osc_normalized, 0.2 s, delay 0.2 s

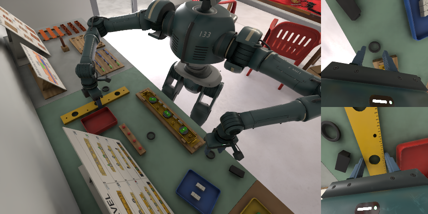R 474 -289 16, 0 1 -100, 25 97 1, 56. L 363 314 45, 0 0 -100, 71 -70 0, 49. Base. Camera 763 296 707, -53 -35 -77, -59 80 5

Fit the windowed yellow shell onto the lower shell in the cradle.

[0.001, 0.001, 0.030, 0.000, 0.000, 0.000, 0.21, 0.000, 0.000, 0.000, 0.000, 0.000, 0.000, 0.11, 0.000, 0.000, 0.000]
